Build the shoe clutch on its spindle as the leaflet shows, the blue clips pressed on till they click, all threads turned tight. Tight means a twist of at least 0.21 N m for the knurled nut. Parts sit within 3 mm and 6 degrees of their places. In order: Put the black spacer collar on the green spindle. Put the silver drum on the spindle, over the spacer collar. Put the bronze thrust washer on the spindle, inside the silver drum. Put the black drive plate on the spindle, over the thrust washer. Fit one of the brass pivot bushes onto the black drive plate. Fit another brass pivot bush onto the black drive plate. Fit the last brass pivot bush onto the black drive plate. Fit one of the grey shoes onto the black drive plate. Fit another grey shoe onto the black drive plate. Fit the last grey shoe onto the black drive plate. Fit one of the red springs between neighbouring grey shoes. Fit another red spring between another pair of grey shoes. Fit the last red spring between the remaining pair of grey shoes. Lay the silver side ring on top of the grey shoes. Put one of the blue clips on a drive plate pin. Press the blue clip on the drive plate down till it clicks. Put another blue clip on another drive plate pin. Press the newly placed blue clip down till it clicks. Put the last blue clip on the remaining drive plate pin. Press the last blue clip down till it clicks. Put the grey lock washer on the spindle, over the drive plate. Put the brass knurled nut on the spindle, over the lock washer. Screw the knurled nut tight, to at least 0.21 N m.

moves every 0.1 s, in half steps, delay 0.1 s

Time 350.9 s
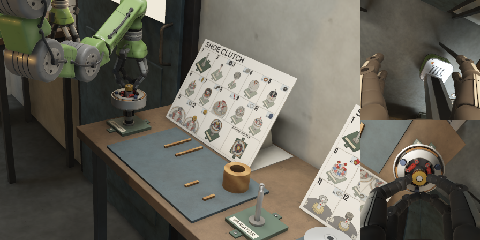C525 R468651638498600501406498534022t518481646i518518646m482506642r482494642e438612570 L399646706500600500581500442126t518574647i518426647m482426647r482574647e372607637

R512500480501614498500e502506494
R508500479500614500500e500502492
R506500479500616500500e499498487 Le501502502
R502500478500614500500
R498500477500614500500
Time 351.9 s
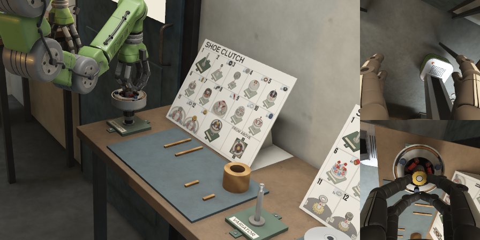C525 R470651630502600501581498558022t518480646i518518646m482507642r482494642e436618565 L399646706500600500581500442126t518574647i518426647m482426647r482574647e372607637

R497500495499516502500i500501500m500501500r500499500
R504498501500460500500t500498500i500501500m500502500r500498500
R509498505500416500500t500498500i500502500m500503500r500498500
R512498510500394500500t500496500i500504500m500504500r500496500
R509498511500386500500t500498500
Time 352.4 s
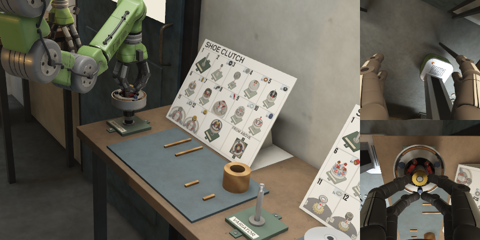C525 R470651630501600501567499574029t518477646i518522647m482509642r482491642e437615565 L399646706500600500581500442126t518574647i518426647m482426647r482574647e372607637

R507498512500386500500m500508502r500491502
R503498513502386501500m500510503r500489503
R500498515502386501500m500510504r500490504
R496498515502386499500m500507503r500493503
R492498512501386498500t500499501m500505502r500496502
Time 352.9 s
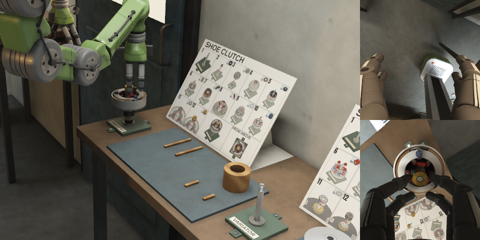C525 R471651634500600502481498598033t518476646i518525647m482520645r482480645e438612567 L399646706500600500581500442126t518574647i518426647m482426647r482574647e372607637

R489498511500386500500r500497501
R485498508500386500500r500498500
R482498505500386500500
R483498501500384500500
R482498497502384501500
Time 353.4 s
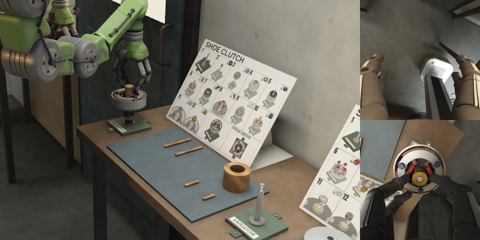C525 R468651637499600501406499533034t518475647i518525647m482524647r482475647e437607569 L399646706500600500581500442126t518574647i518426647m482426647r482574647e372607637

R481498495502386501500
R482498491500386500500
R485498487500386500500
R487500486500386500500
R490500483500386500500
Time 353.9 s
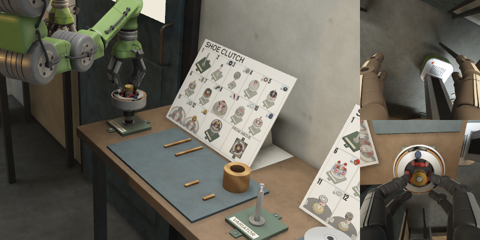C525 R464651636498600499431498428034t518475647i518525647m482525647r482475646e434602566 L399646706500600500581500442126t518574647i518426647m482426647r482574647e372607637

R493498481500386500500
R495498480500386500500
R500498479500384500500
R503498480500384500500
R507498481500386500500
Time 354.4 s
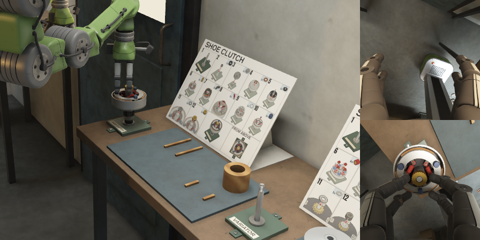C525 R463651632500600498528498404034t518475647i518525647m482525647r482475646e432598562 L399646706500600500581500442126t518574647i518426647m482426647r482574647e372607637

R509500482500386500500t500504500i500497500m500497500r500503500
R513500485500386500500t500510500i500492500m500491500r500508500
R513498489500388500500t500507500i500494500m500494500r500506500e504494495
R513498491500404500500t500505498i500494498m500493498r500506498e504506499
R510500493500426500500t500509496i500488495m500489495r500510496
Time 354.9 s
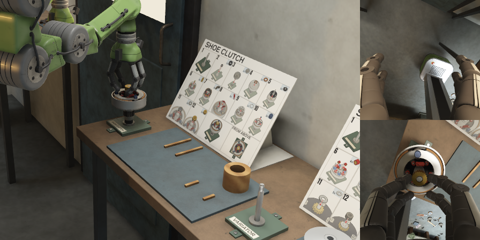C525 R466651629502600499596498473025t519480648i518520647m482518647r482481646e432596560 L399646706500600500581500442126t518574647i518426647m482426647r482574647e372607637

R507498496500458500500t500513494i500481492m500483493r500516493
R503498497500484500500m500487495
Rt500515495i500480493m500491497r500510497
hold
R499496496500506500500r500506498
